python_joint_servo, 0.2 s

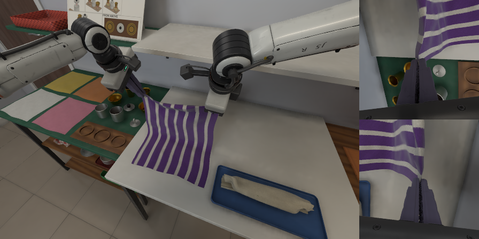R joints 123 35 -122 115 -98 73 18, 511 -197 1038, 43 -19 -88, 75 -47 47, 3. L joints 89 21 -82 72 79 -71 -68, 649 48 1036, 38 -26 -89, -78 42 -46, 2. Torso joints 402. Base. Head -10 45. Camera 150 -14 1374, 70 -12 -71, -17 -99 0
right.servo_j([2.153, 0.613, -2.126, 1.999, -1.716, 1.274, 0.323])
right.gripper.move(0.003)
left.servo_j([1.561, 0.364, -1.424, 1.250, 1.384, -1.240, -1.183])
left.gripper.move(0.002)
torso.move(0.402)
base.move(0.000, 0.000, 0.000)
head.move(-0.173, 0.785)

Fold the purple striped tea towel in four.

right.servo_j([2.124, 0.618, -2.145, 1.984, -1.759, 1.250, 0.324])
right.gripper.move(0.000)
left.servo_j([1.542, 0.337, -1.430, 1.208, 1.367, -1.212, -1.197])
left.gripper.move(0.000)
head.move(-0.172, 0.786)
